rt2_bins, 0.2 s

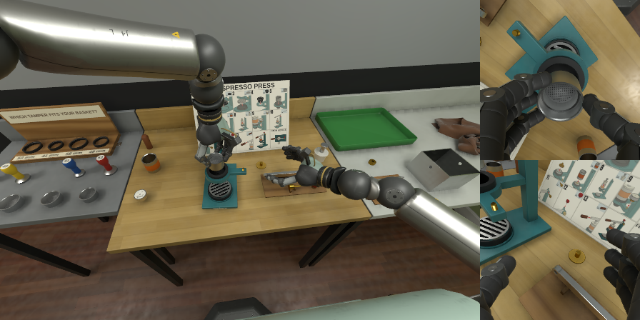R 537 -200 145, 71 58 -41, 69 -69 21, 97, tips 0 -58 145, 23 56 147, 0 56 147, -23 57 147. L 543 12 207, 1 0 -100, -64 77 0, 46, tips 0 33 145, 23 -18 146, 0 -31 146, -23 -23 147. Base. Camera 133 -12 640, 67 -8 -74, -13 -99 0

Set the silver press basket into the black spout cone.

0 128 128 128 128 128 128 59 128 128 128 128 128 128 128 128 128 128 128 128 127 128 120 126 128 128 193 128 128 128 128 128 128 128 128 128 128 128 128 128 128 128
